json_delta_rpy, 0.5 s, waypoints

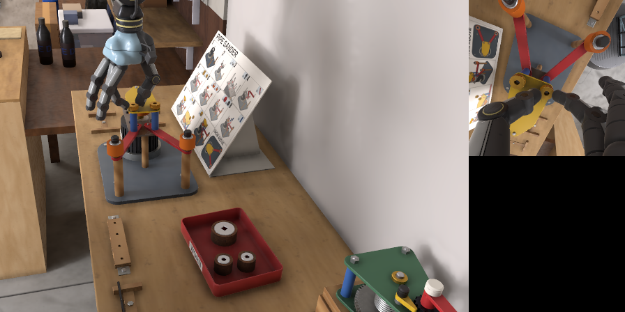R 622 -49 1047, 1 0 -100, -94 35 -1, 17, tips 0 -21 175, 30 95 176, 0 19 177, -30 94 176. Camera -220 -833 1572, 75 43 -51, 53 -84 7

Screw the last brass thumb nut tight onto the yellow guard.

{"arm": {"position": {"x": -1.8, "y": -1.2, "z": 0.0}, "rotation": {"roll": -0.3, "pitch": 0.1, "yaw": -6.7}, "grip": 0.00, "thumb": {"thumb_x": 0.0, "thumb_y": 15.8, "thumb_z": -5.7}, "index": {"index_x": 0.0, "index_y": 0.2, "index_z": -0.1}, "middle": {"middle_x": 0.0, "middle_y": -25.4, "middle_z": -11.1}, "ring": {"ring_x": 0.0, "ring_y": 2.2, "ring_z": 0.0}}}
